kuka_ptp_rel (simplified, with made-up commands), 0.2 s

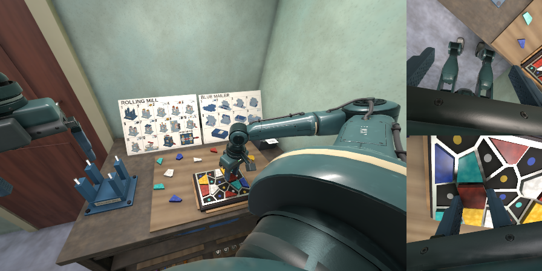R joints 28 95 -49 127 81 -71 -141, 299 -389 73, 0 0 -100, 6 100 0, 36. L joints 112 21 -85 94 -68 101 -104, 414 44 336, 0 0 -100, 0 -100 0, 110. Torso joints 409. Base. Head -41 35. Camera 96 -58 534, 62 -54 -57, -66 -75 0

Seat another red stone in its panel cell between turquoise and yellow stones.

R: PTP_REL {A1 -0.49, A2 -0.41, A3 -0.47, A4 -0.25, A5 -0.84, A6 0.59, A7 0.20}
R: GRIP(0.5)
